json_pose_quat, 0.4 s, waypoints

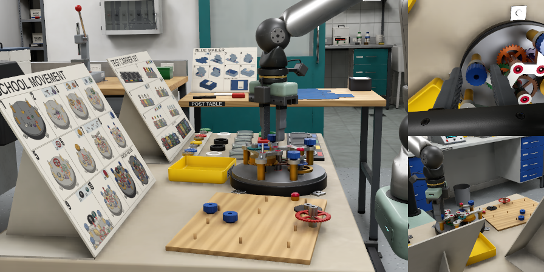R 404 112 91, 0 0 -100, -73 69 0, 34. Base. Camera 410 1383 337, 12 -97 -19, -99 -12 -2
{"arm": {"position": [0.404, 0.112, 0.091], "rotation": [0.000, -0.395, 0.919, 0.000], "gripper": 0.034}, "base": [0.000, 0.000, 0.000]}

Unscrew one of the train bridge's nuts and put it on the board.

{"arm": {"position": [0.404, 0.113, 0.091], "rotation": [0.001, -0.426, 0.905, 0.000]}}
